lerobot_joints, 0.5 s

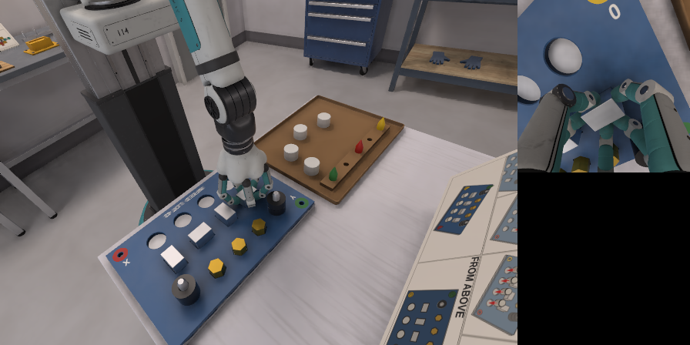R joints 9 54 103 0 23 -8, 557 -74 37, 0 0 -100, 100 -1 0, 23, tips 0 -20 146, 27 -9 145, 8 17 143, -8 17 144, -27 -9 145. Torso joints 807. Camera 874 -326 513, -51 48 -71, 74 67 -8
{"j1.pos": 8.6, "j2.pos": 54.4, "j3.pos": 102.9, "j4.pos": 0.1, "j5.pos": 22.5, "j6.pos": -8.2, "grip.pos": 14, "thumb_x.pos": 0.0, "thumb_y.pos": -20.5, "thumb_z.pos": 145.7, "index_x.pos": 26.7, "index_y.pos": -8.9, "index_z.pos": 145.4, "middle_x.pos": 8.2, "middle_y.pos": 16.9, "middle_z.pos": 143.5, "ring_x.pos": -7.8, "ring_y.pos": 16.8, "ring_z.pos": 143.9, "little_x.pos": -26.6, "little_y.pos": -8.8, "little_z.pos": 145.1, "t1.pos": 807.1}

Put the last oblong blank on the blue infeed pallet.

{"j1.pos": 8.6, "j2.pos": 54.5, "j3.pos": 102.9, "j4.pos": 0.0, "j5.pos": 22.4, "j6.pos": -8.2, "grip.pos": 17, "thumb_x.pos": 0.0, "thumb_y.pos": -23.1, "thumb_z.pos": 145.7, "index_x.pos": 28.2, "index_y.pos": -9.1, "index_z.pos": 145.3, "middle_x.pos": 9.2, "middle_y.pos": 18.2, "middle_z.pos": 143.5, "ring_x.pos": -8.3, "ring_y.pos": 17.8, "ring_z.pos": 144.4, "little_x.pos": -27.7, "little_y.pos": -8.8, "little_z.pos": 145.2, "t1.pos": 807.1}
